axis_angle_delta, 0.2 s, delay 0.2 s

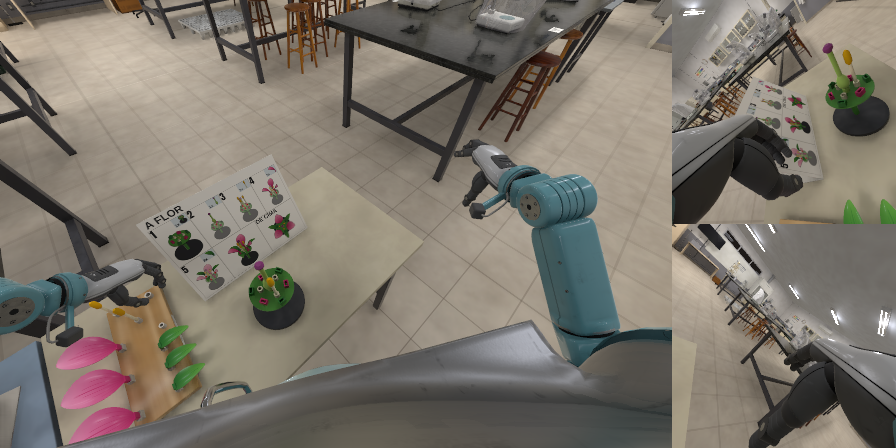R 442 -400 1146, 47 -9 -88, 87 -15 48, 96, tips 15 -12 123, 21 106 124, 4 106 125. L 395 346 996, 1 -3 -100, -82 58 -3, 28, tips 15 -25 125, 21 -69 126, 4 -69 126. Base. Head -13 53. Camera 94 -17 1538, 58 -14 -80, -23 -97 0

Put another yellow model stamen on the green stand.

right position: 0.0 0.0 0.0; index: 0.0 0.0 0.0
left position: 2.0 11.6 -4.5; rotation: 0.03 -0.02 1.00 23.8; gripper: 2.8; thumb: 0.0 0.1 0.0; middle: 0.0 0.0 0.0
base: 0.0 0.0 0.0
